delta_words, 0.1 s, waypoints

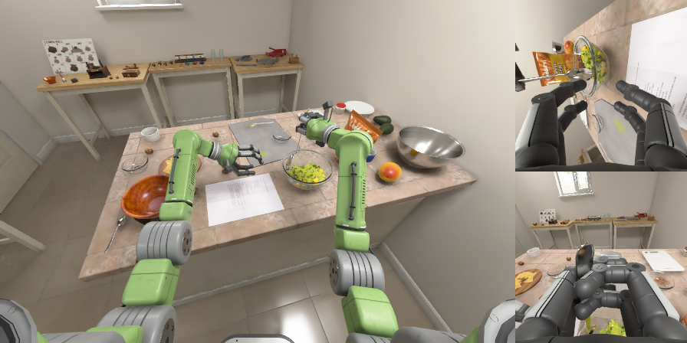R 161 360 633, -37 19 91, 93 5 37, 0, tips 20 23 118, 18 -12 84, -18 -19 91, -18 12 118. L -10 501 542, 83 53 18, -52 85 -11, 42, tips 19 29 147, 18 -29 147, -18 -29 147, -18 29 147. Base. Head 0 45. Camera 650, 0 71 71, 100 0 0

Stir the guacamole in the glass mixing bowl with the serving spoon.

R down 50 away 10 tipnear 4 ccw 2 tipright 2t500509488i500494499m500495501r500509488 L right 0 close 1t500499500i500500500m500500500r500500500 B500500500
